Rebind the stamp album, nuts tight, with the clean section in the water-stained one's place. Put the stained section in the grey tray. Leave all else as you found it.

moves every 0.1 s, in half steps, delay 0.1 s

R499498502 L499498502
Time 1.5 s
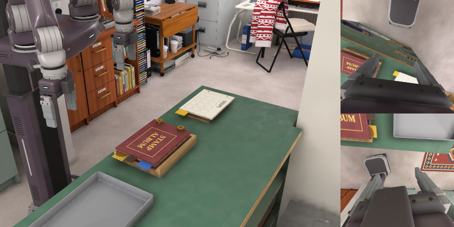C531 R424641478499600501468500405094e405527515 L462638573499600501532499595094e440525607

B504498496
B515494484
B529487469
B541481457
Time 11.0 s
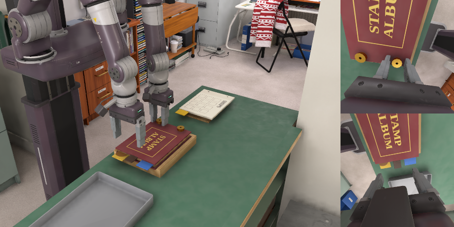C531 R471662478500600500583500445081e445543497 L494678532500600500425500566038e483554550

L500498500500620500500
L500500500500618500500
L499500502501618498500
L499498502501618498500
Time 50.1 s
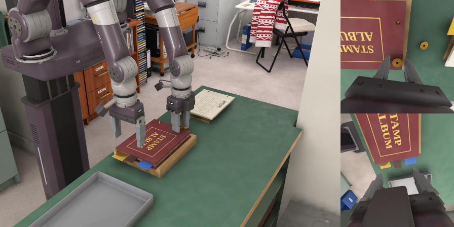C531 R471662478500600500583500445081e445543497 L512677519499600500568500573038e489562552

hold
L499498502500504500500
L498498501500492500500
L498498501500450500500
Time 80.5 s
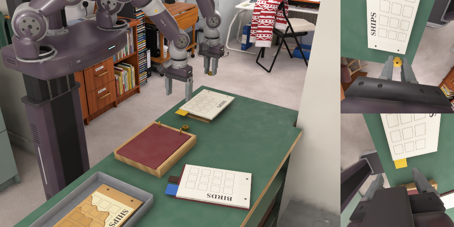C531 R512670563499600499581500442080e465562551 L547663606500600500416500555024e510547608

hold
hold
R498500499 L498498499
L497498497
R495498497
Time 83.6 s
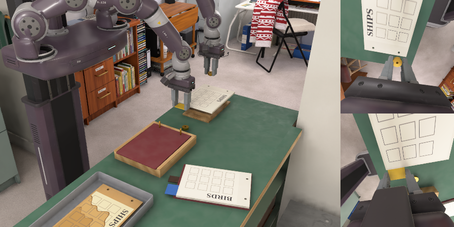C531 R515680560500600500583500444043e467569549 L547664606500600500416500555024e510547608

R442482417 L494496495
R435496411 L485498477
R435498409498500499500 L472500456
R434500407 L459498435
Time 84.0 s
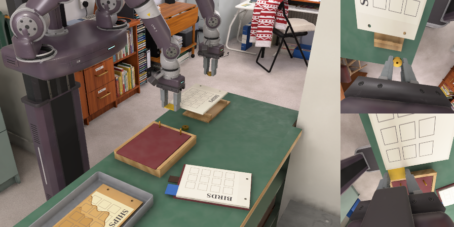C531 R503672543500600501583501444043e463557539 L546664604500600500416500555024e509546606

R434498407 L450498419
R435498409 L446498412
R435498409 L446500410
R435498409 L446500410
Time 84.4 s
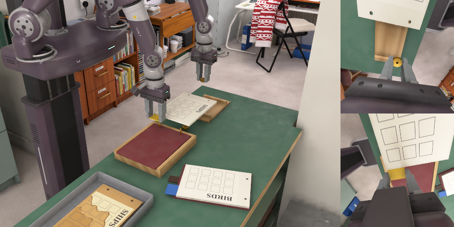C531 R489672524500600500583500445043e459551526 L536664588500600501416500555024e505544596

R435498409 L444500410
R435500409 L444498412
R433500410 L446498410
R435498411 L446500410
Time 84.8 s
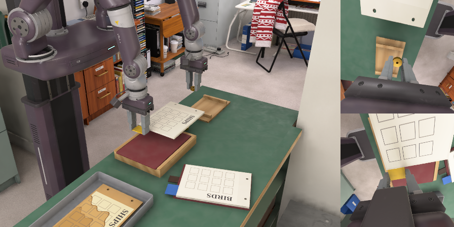C531 R475672505500600501583500445043e453549512 L525664569500600501416500555024e499543582

R439500416e472496433 L446500410496500501500e480504468
R454504437e484498461 L446500412e469504445
R471510459e490510466 L447500416e483502465
R485508479e494508481 L456500432e472508456
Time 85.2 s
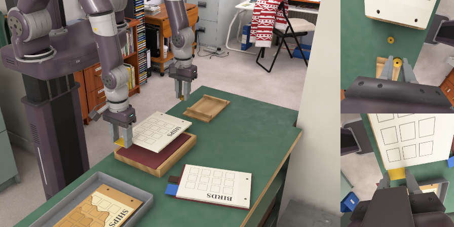C531 R464672489500600501583500445043e447548499 L515664553500600500416500555024e492544570

L468498449
L483498472
hold
hold
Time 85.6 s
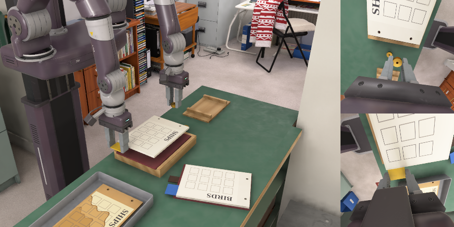C531 R461674485500600500583500444043e446549496 L507665539500600500416500555024e487545563

hold
hold
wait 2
R501498504
hold
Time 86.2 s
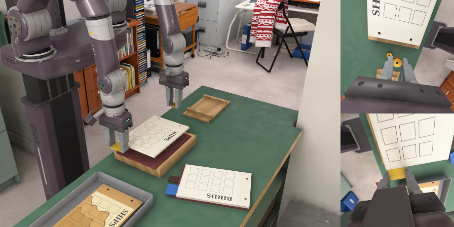C531 R461674485500600500583500444043e446549496 L507665539500600500416500555024e487545563

hold
R499496502
hold
R499500504
R502506506
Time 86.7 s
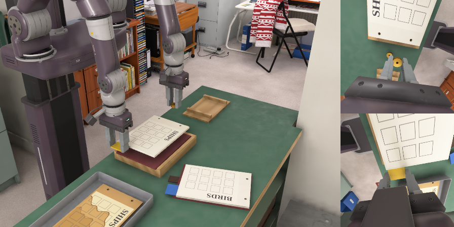C531 R461674485500600500583500444043e446549497 L507665539500600500416500555024e487545563

R501510504
R501512502
R501516502
R501522502
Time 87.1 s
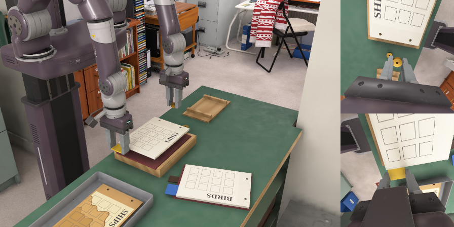C531 R462676486500600500583500444043e447551496 L507665539500600500416500555024e487545563

R499526502
R499528502
R501520502
R499508502
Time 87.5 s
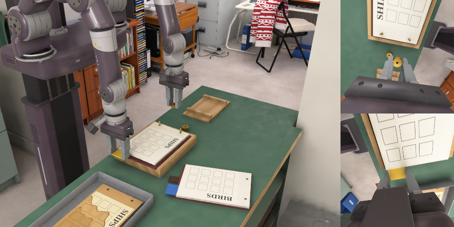C531 R462682486500600501583500445043e449557495 L507665539500600500416500555024e487545563

hold
hold
R498502501498500501511
hold
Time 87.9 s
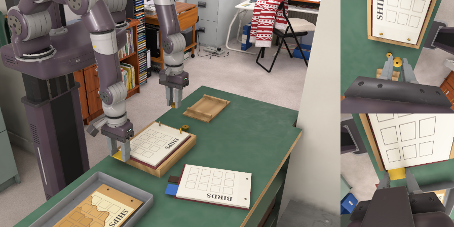C531 R462683486500600501583500445043e449558495 L507665539500600500416500555024e487545563

hold
hold
R499494502
R499472502
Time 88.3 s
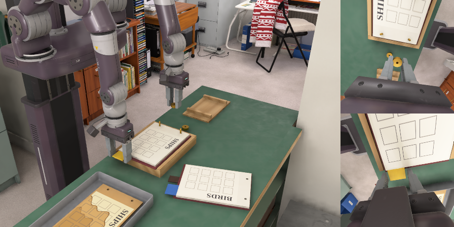C531 R462684486500600500583500445054e450558495 L507665539500600500416500555024e487545563

R502448499500502500500
R512442490500508500500
R522450483500514500504
R525470480500522500500
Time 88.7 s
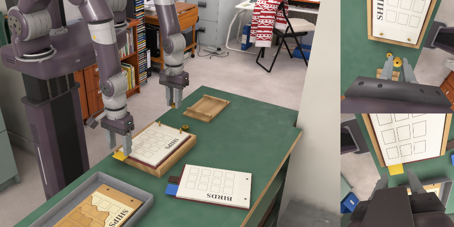C531 R463675485500600500582500442054e447550496 L507665539500600500416500555024e487545563

R529488479500532500507
R530498476500536500500
R536500473500536500500
R539502469500536500500
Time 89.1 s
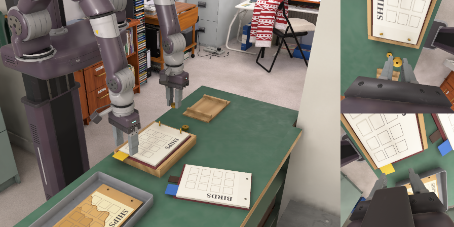C531 R469672481500600500570500429061e448549496 L507665539500600500416500555024e487545563

R539502469500536500505
R537500470499536498500
R537500470499536498503
R539500469499536498500
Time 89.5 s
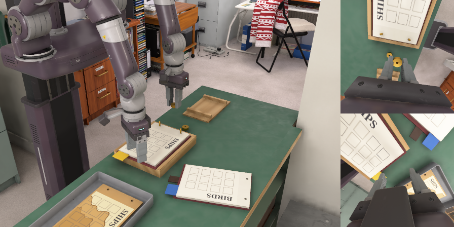C531 R478672473500600500545500411066e450554493 L507665539500600500416500555024e487545563

R539502469500536500503
R537502470500536500500
R537500470499536498503
R539500469499536498500
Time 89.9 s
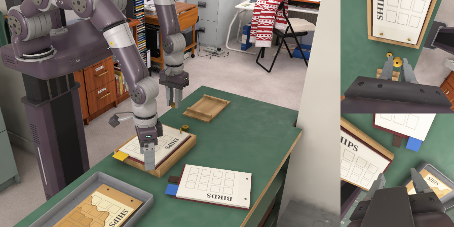C531 R485673467499600500523500403072e453559490 L507665539500600500416500555024e487545563

R539500471499536498503
R537502472500534500500
R536502473500532500500
R528500477499528498500
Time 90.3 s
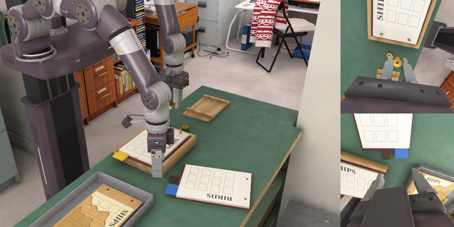C531 R495674459500600500492500400078e456566488 L507665539500600500416500555024e487545563

R522498483499522498500
R510498493
R504498499
hold
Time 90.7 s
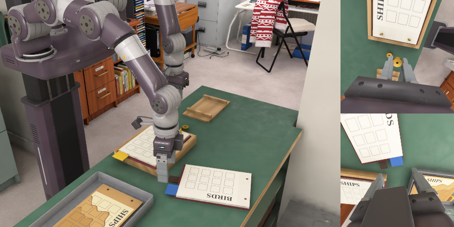C531 R500674455500600500476500403078e457571487 L507665539500600500416500555024e487545563

hold
R504524501500500500486
R508550500500500500477
R508558500
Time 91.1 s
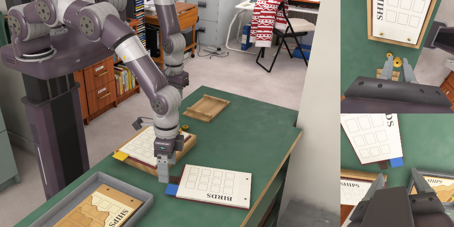C531 R500676455500600500476500403064e457574486 L507665539500600500416500555024e487545563

R508554498498500499500
R502548499
R501538502
R499520502
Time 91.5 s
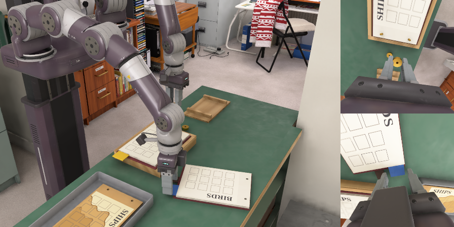C531 R502688454500600500476500403055e459586486 L507665539500600500416500555024e487545563

hold
hold
R499498502500500500460
R499498502500500500460
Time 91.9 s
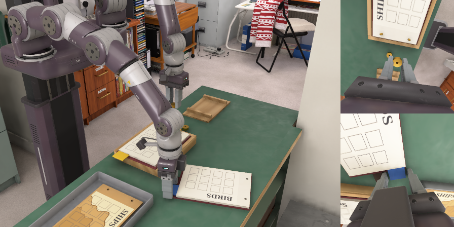C531 R502691454500600500476500403055e459589486 L507665539500600500416500555024e487545563

R498498501500500500460
R498498501500500500490
R499498502500500500490
R499498502500500500490
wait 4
R499470502
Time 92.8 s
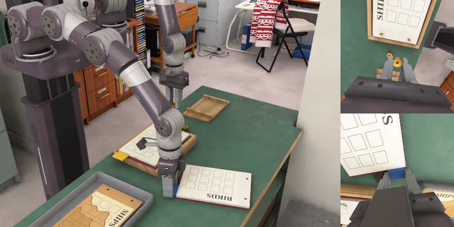C531 R502691454500600500477500403043e459589486 L507665539500600500416500555024e487545563

R499442502
R499426502499494498500
R497426503499484498500
R492440507500474500500
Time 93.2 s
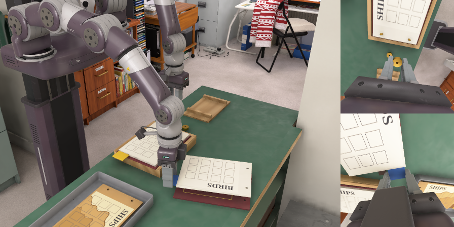C531 R502682454500600499478499402043e458580487 L507665539500600500416500555024e487545563

R487458512500468500500
R485476513500464500500
R485486513502464499500
R482492516501464498500
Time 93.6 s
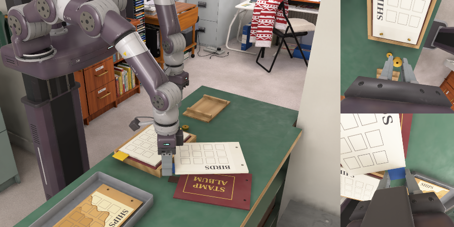C531 R499673456499600500505500400043e457570488 L507665539500600500416500555024e487545563

R480494518499464498500
R477496522500464500500
R473498523500464500500
R473498523499464498500
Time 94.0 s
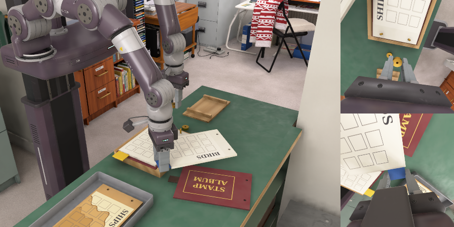C531 R495672460500600500533500406043e456565489 L507665539500600500416500555024e487545563

R472498525499464498500
R474496525500466500500
R474496525502466499500
R472498525502464499500
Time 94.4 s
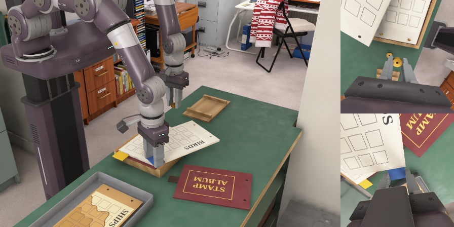C531 R490672464500600499555499416043e454560491 L507665539500600500416500555024e487545563

R473498523500464500500
R475498522500464500500
R479498519502468499500
R482504516502476499500
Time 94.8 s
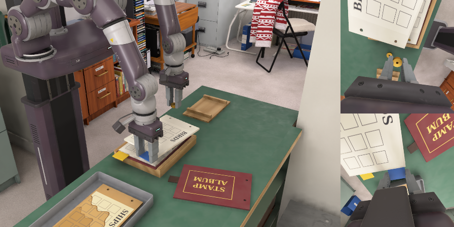C531 R484672470500600499578500437043e452557492 L507665539500600500416500555024e487545563

R487508512502488499500
R492506509502496499500
hold
hold
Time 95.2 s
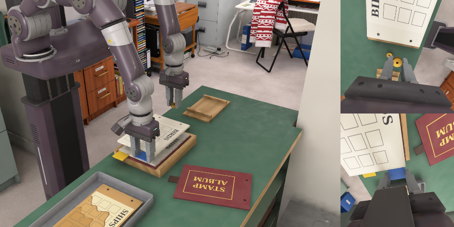C531 R482674472500600500583500444043e452557493 L507665539500600500416500555024e487545563

R499504502
R499510502
R499512502
R501510502
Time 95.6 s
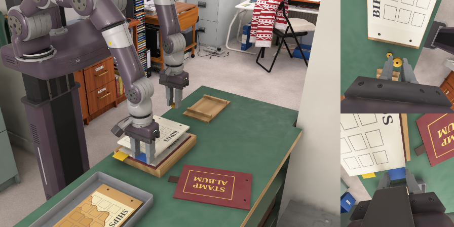C531 R482676472500600500583500444043e452558493 L507665539500600500416500555024e487545563

R499512502
R499516502
R499520502
R499520502
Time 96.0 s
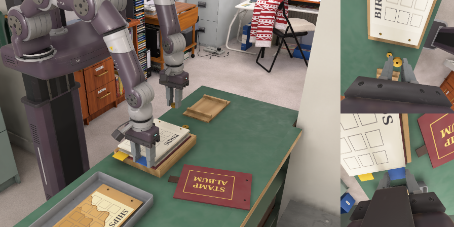C531 R482679472500600500583500444043e453561492 L507665539500600500416500555024e487545563

R499512502
hold
hold
R499500502499500498511
hold
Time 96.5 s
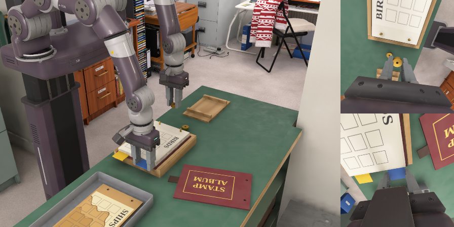C531 R482682472500600501583501444043e454563492 L507665539500600500416500555024e487545563

hold
hold
R500494500
R500470500
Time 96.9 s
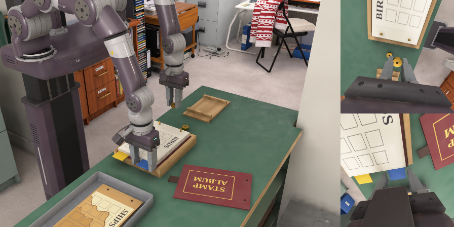C531 R482682472500600500583500444054e454563492 L507665539500600500416500555024e487545563

R504446501
R513450500500512500503
R516468499500526500505
R518484497500534500500
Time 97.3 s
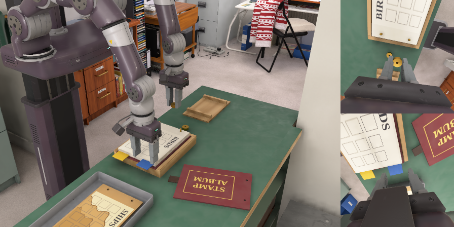C531 R484673472501600500579500439059e453557493 L507665539500600500416500555024e487545563

R516494497500538500503
R516500497500538500500
R518502499500538500504
R518502499500538500500
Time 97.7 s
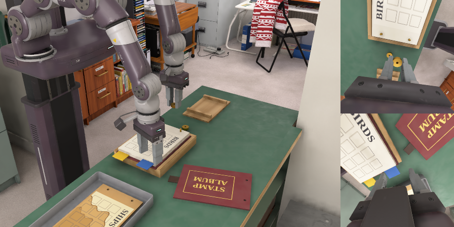C531 R488673470500600500559500419066e454558493 L507665539500600500416500555024e487545563

R520502498500540500503
R522504497500538500500
R520504498502538499503
R520502498502538499500
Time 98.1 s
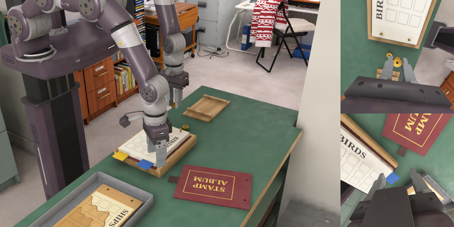C531 R493674470500600500533500406072e456561494 L507665539500600500416500555024e487545563

R520502498500538500503
R522504497499538498500
R520504496499538498503
R520502496500538500500
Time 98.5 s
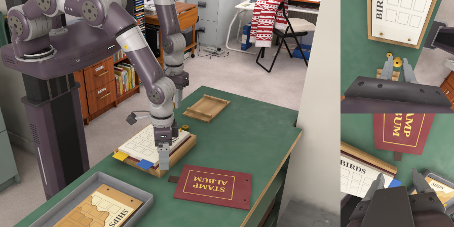C531 R498675469500600500505500400078e458564493 L507665539500600500416500555024e487545563

R520502498500538500500
R516502499500532500500
R512502498500522500500
R506500500499512498500
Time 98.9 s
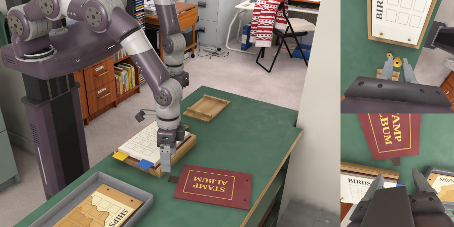C531 R502676468499600500479500402078e460568494 L507665539500600500416500555024e487545563

hold
R497498503500500500500
hold
hold
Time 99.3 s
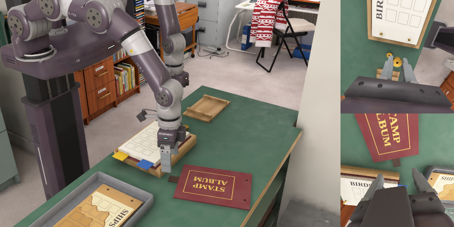C531 R502676468500600500476500403078e460569494 L507665539500600500416500555024e487545563

R506524498500500500477
R510548499500500500461
R510558499
R508554500
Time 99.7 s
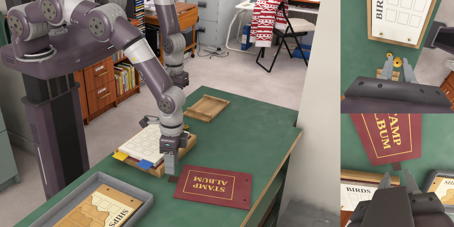C531 R504683467499600500476500403039e461575493 L507665539500600500416500555024e487545563

R504546501
R500536500
R498520501
hold
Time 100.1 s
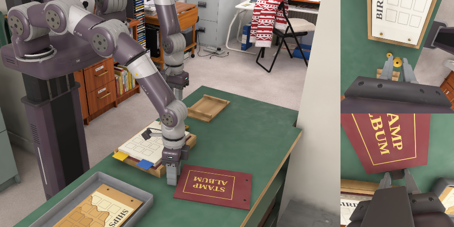C531 R505692467499600500476500403039e462585493 L507665539500600500416500555024e487545563

hold
R499498502499500498461
hold
hold
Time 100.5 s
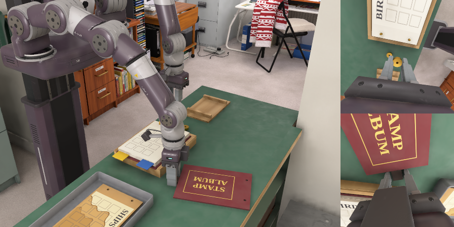C531 R505693467500600500476500403027e462586493 L507665539500600500416500555024e487545563

hold
R498498501
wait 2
R499470502
R499442502500498500500
R500420500500494500500
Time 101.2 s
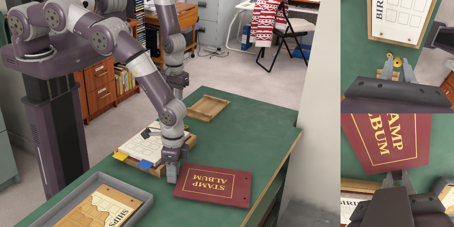C531 R505689467500600500476500403027e462584493 L507665539500600500416500555024e487545563

R494416502500488500500
R487430506500476500500
R478454509500466500500
R473476508500464500500
